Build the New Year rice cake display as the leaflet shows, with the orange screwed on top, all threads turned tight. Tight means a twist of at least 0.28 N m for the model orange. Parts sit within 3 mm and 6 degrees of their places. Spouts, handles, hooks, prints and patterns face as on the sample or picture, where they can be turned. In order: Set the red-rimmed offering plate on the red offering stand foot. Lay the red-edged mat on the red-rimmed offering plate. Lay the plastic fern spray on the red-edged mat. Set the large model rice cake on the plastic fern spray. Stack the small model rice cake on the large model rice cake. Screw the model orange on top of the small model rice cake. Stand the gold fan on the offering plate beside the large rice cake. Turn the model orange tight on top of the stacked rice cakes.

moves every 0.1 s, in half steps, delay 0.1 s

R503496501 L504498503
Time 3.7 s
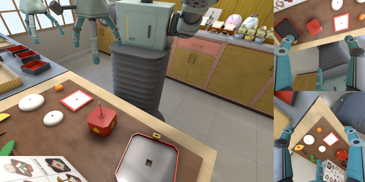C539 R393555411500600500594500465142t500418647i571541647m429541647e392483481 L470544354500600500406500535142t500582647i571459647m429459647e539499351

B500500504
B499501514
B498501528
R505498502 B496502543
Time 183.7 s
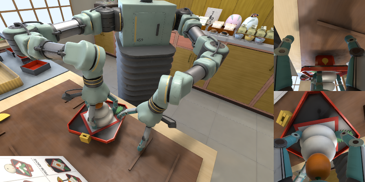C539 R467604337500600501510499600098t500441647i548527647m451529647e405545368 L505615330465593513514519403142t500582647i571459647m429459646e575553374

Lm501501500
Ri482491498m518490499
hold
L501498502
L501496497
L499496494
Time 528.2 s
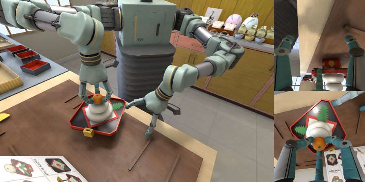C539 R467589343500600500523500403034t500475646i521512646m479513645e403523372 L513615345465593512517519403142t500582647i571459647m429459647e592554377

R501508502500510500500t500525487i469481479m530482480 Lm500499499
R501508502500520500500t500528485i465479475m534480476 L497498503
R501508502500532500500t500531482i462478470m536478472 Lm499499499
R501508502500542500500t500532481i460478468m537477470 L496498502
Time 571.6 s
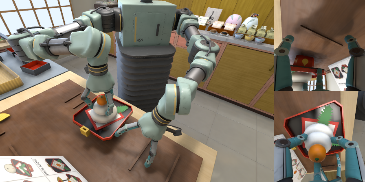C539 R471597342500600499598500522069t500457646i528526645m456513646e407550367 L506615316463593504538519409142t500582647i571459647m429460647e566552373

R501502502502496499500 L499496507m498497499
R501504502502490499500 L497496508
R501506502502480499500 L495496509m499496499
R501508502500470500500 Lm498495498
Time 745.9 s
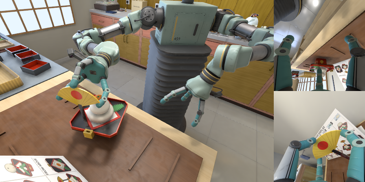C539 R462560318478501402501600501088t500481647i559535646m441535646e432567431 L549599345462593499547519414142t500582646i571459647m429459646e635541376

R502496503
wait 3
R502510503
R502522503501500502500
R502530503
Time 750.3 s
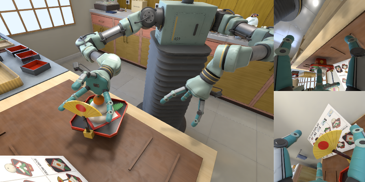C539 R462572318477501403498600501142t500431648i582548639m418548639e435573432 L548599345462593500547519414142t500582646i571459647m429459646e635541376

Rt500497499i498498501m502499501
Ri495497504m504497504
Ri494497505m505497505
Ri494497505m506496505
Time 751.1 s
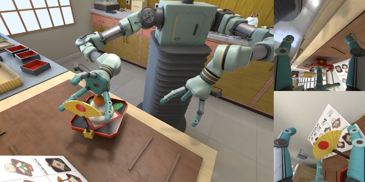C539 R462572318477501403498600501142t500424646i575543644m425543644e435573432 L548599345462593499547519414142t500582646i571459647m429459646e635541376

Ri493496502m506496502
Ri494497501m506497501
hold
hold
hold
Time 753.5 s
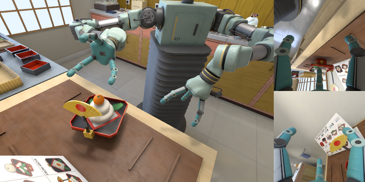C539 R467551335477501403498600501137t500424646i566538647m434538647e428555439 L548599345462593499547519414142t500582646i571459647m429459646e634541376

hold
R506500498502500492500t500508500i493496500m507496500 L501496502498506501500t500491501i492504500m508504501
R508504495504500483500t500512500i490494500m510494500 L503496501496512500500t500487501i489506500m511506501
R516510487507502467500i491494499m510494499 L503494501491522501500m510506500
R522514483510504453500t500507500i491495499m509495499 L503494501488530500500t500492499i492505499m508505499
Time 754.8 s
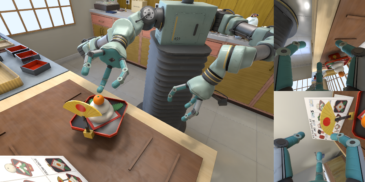C539 R477561329478537410572569511074t500448646i536521647m464521646e442576418 L548598344460591502497501400087t500556647i543475647m457475647e635540376

R544526505523540425500t500512500i496498500m503498500 L497494502477554505500t500497500i499500500m501500500
R543524511524544427500t500508500i499500500m500499500 L495494503477554505500t500493500i486508498m514508498
R543522515524548430500t500507498i487492496m513492496 L495494503477554505500t500497500i499501500m501501500
R542520521525550432500t500503500i499499500m501499500 L493494504477556505500t500490499i489506498m511506498
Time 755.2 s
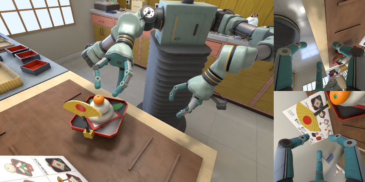C539 R484567329481557420595532500057t500462647i531518646m469518646e450576406 L548597344458591504466489407076t500549647i539478646m461477647e634540376

R541520523525554436500t500508499i491495498m509495498 L492496503477556505500t500499500i505497501m495497501
R541518526526558438500t500501501i505503502m495503502 L491496504477554505500t500501500
R541516531528562439500 L489496505475554506500
R542512535528564444500 L487496506477554508500
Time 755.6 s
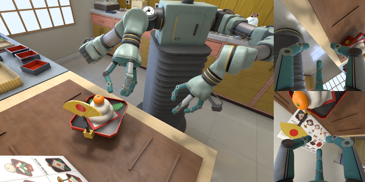C539 R490571332484574435596498474043t500468646i524514645m475514645e450567400 L546597344457590506440476424069t500544646i536479647m464479647e633539376

R542508539527566447500 L487496506477554508500
R542506542530568450500 L485498507477554508500
R541504545530570454500 L485498507475554506500
R539502549532572458500 L483498506475554506500
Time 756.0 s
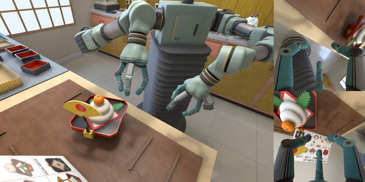C539 R497574338488587453577478440052t500466646i529517647m470517647e450553397 L544597344456589507422465449074t500545646i539477647m461477647e631540376

R538500552533574462500e511444484 L481498507475554506500
R537498554533576467500e512448485 L479500509477554508500e483508499
R536496555534576471500e513450487 L479500509475552509500e479512497
R534492557533576477500e511450491 L479500509477552508500
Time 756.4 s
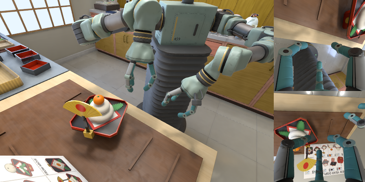C539 R503575347493596473540478411052t500466646i529517647m470517647e450543395 L540597345455589509412457480074t500545646i539477647m461477647e628541376

R530492554531568482500 L481500507478546507500
R524492549527560487500 L482500509481540507500
R518492539522544490500 L487498506485530507500
R513494527516532495500 L492498505489520505500
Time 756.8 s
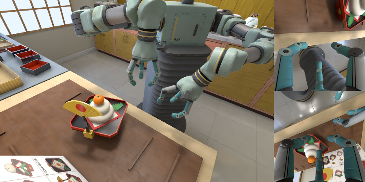C539 R508574356497600492501493400052t500466646i529517647m470517647e451535394 L537597346454588510412453509074t500545646i539477647m461477647e626542376

R509496518 L496498505494512502500
hold
R503496505502502499500
hold
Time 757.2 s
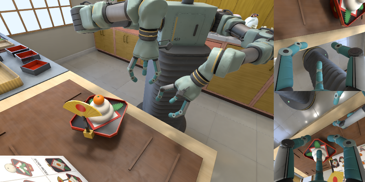C539 R509574359499600500486500401052t500466646i529517647m470517647e452532394 L535597347453588511415452520074t500545646i539477647m461477647e625542375

hold
hold
B501497500
B504487500
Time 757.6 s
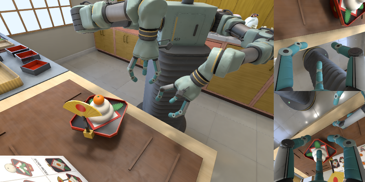C539 R509574359500600500486500401052t500466646i529517647m470517647e452532394 L535597347453588511415452520074t500545646i539477647m461477647e625542375

B509474500
B514460501
L489502498 B517450500
B519443500
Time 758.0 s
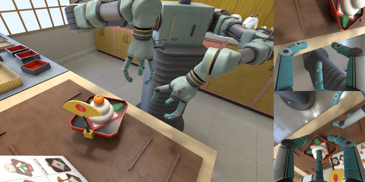C539 R502573356499600500487500401052t500466646i529517647m470517647e443532390 L528597343452587510415451520074t500545646i539477647m461477647e616542372

B519442500
B519445501
B516453500
B513463500
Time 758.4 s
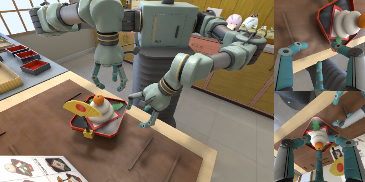C539 R478574346500600500486500401052t500466646i529517647m470517647e421532381 L504598333453588511414452520074t500545646i539477647m461477647e594542362

B508476500
hold
hold
hold
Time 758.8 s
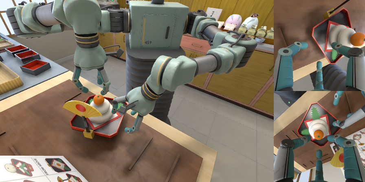C539 R467574341500600500487500401052t500466646i529517647m470517647e411532376 L493598328453588511414452520074t500545646i539477647m461477647e584542358

hold
hold
R492502498
hold
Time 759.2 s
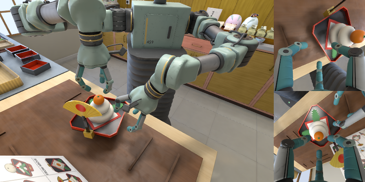C539 R469574342499600500487500401052t500466646i529517647m470517647e411532376 L495597329453588510415452520074t500545646i539477647m461477647e584542358

hold
hold
R503506505500506500500 L499502506t500502500i502499500m498499500
R500520504500510500500 L491508508
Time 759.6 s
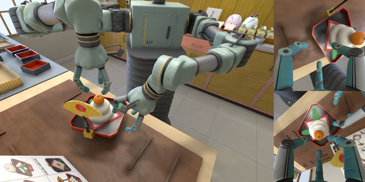C539 R468574341500600500486500401052t500466646i529517647m470517647e410532376 L494597329453588511415452520074t500545646i539477647m461477647e584542358

R498536504500512500500 L484514508499500498500
R498544504500510500500 L484514508
R500548504 L485514507
R502550503 L488512508
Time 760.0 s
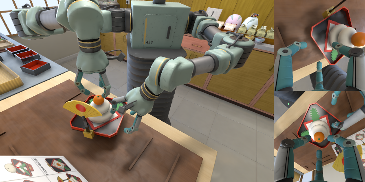C539 R468579342500600500481500402052t500466646i529517647m470517647e410535377 L492599329454588510414452520078t500547646i541477647m459476647e582543358

R505544504 L493508507
R502536503
R502522503
hold
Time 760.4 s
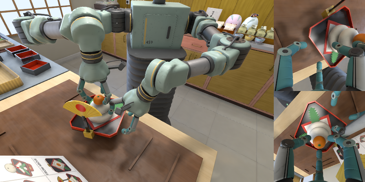C539 R468587342500600500480500402052t500466646i529517647m470517647e409540377 L491601330454588510414453520078t500547646i541477647m459476647e580544358

Ri501500500
hold
hold
R503500501t500505500i496497500m505498500 L500498504t500501500
L500500504
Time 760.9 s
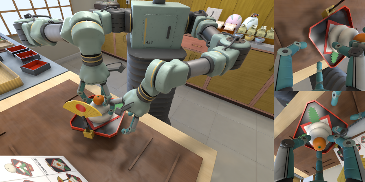C539 R468588342500600500480500402052t500466646i529517647m470517647e409541377 L491602330453588510414452520078t500547647i541477647m459476647e580544358

Rt500505500i496497500m505498500 L497502507
Rt500505500i496497500m504497500 L495504508
Rt500505500i496497500m504497500 L494506509
Rt500505500i496497500m500500499 L494508509
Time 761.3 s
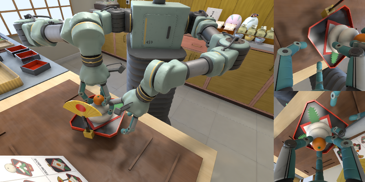C539 R468589342500600500480500402039t500473646i523513647m475514647e409541377 L490602331453588510414452520078t500548647i541477647m459476647e580545358

Rt500501500i499499500m502499499 L494508509
Rt500513494i483490491m519489491 L492508510
Rt500524488i472483481m532482481 L492506510499500498500
Rt500528485i467480476m536479476 L494504509
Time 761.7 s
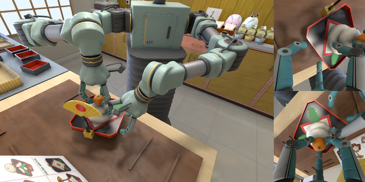C539 R468589342500600500480500402035t500475646i521512646m476514646e409541377 L489604332453588510414452519078t500547647i541477647m459476647e579546358

R502496503t500530483i464479472m538478472
Rt500532480i462478468m541477468 L495498508
hold
Rt500532481
Rt500531482i462477468
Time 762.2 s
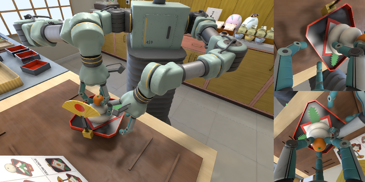C539 R468589342500600500480500402033t500477645i520513646m477514646e409542377 L488605332453588510414452519078t500547647i541477647m459476647e579546358

hold
L497498507t500502500
R504498502 L497502507
L495504508
R504500502 L495508508
R504502502500500500500 L494512509t500502500
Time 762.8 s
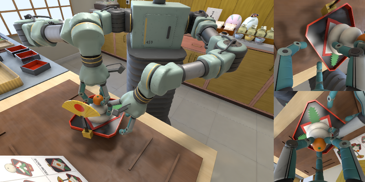C539 R468589342500600500480500402033t500476645i520513646m477513646e409542378 L488605332453588510415452519078t500547647i541477647m459476647e579547358

R504504502 L492514510
L492516510
L492518510
L492518510t500502501
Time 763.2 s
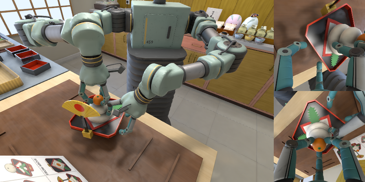C539 R468589342500600499480499402033t500477645i520513646m476513646e408542378 L488605332451587510415450519078t500547646i541477647m459476647e579548358

L492518510
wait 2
L490520511t500502502
L490524511
R504504502500494500500 L489528512
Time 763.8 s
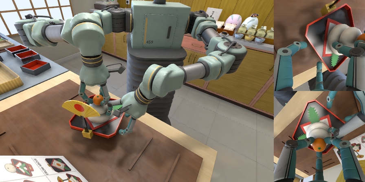C539 R468589342499600500480499402033t500477645i520512645m476513646e409542378 L488606332451586510416450519078t500547646i541477647m459476647e579548358

R504504502500484500500 L489530512
R504504502502468499500e506520494 Le473508503
R502504503502452499500 Lt500502502
R502502503502444499500i465475469m543479468
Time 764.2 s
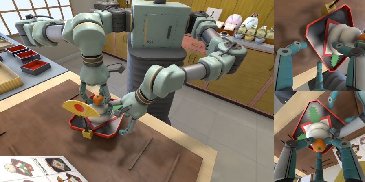C539 R468589342499600499486499401033t500477645i518514645m475512646e409543377 L488606332449586510416448519078t500548646i541477647m459476647e580549358

R500502504502444499500i467474470m545482468
R499502503502458499500
Ri472472472m549487468
R501502502499488498500t499530482i473471473m551488468 Lt500499502
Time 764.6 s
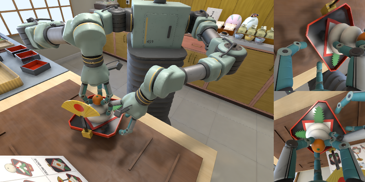C539 R468589342499600500514500401034t500477645i513516644m470508646e409545377 L488606332449586510417448519080t500550647i541477647m459476647e580550358

Lt500498502
Rt499531482i473470473m551489468
Lt500497502
hold
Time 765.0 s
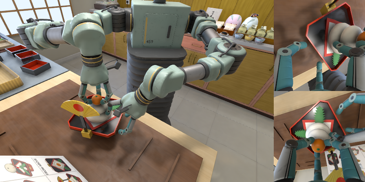C539 R467589342499600499518500402033t500477645i513515644m471508646e409545377 L487606333449586510417448519080t500550647i541477647m459476647e580550358

R506502501501492497500t499531482i474469472m552490467 Lt500496501
R506502501501478497500t499531482 Lt500495501
R507502503501458497500t498531482
R508502505502432499500t498531482i472469472m551489467e508530495
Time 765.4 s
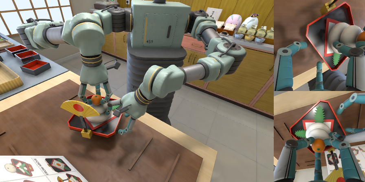C539 R467589342499600499520500402033t500477645i515514645m472510646e409545378 L487606333449585511417448519080t500550647i541477647m459476647e579550358

R508502505502410499500t498531482e508536495 Lt500494501
R507502507502392499500t498531482i472469471 Lt500494500
R507502507502382499500t498531482m551489466e505524497
R505502508503378498500t498531482e502510499 Lt500494500
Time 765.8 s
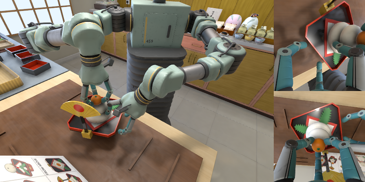C539 R466589342499600499558500418033t500476645i516513645m473511646e409549377 L487606333449585511417448520079t500549647i541477647m459476647e579550358

R504502507503380498500t498531481m550489466e503504498
R504502507503394498500t498532481m550489466e498502501 Lt500494501
R506502506502412499500t498532481 Lt500493501
R507502507502442499500t498533482i467474471m547487468
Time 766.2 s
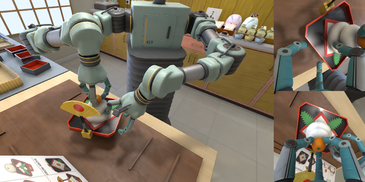C539 R466589342499600499595500468033t500475645i520510645m477513645e409550378 L487606333449585511417448520079t500549646i541477647m459476647e579550358

Rt498533481m543484468 L496526505t500492501
R511502510502486499500t498533481i460482470m537480470 Lt500491501
Rt498532482i456486471m531477472
Rt499532482i454489471m528475473 Lt500489501
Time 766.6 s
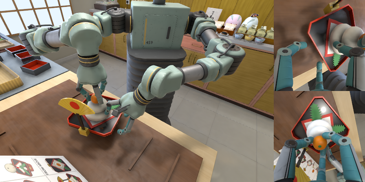C539 R465589342499600499600501492035t500475645i530499644m491519643e409550378 L487606333450586511417448520080t500550647i541477647m459476647e579550358

Rt499532482i453491471m527474473 Lt500489500
Rt499532482i452492471m527472473
R508500505499490498500t499532482i451492471m526471473 Lt500503500
R508502505499468498500i451493470m526470472 Lt500506500
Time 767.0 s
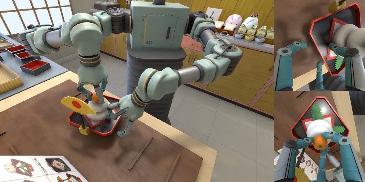C539 R466590343499600500600501493035t500476645i530500645m491519643e409550378 L486610333453588510415452519071t500537647i541477647m459476647e577551358

R509502503499438498500i450493470m526469472e502510499 Lt500508500
R509502503499408498500i450493470m526469472e502506499 Lt500510500
R509502503499384498500i451493470m528469471e502502499 Lt500511501
R509504503500372500500e503508498 Lt500513501
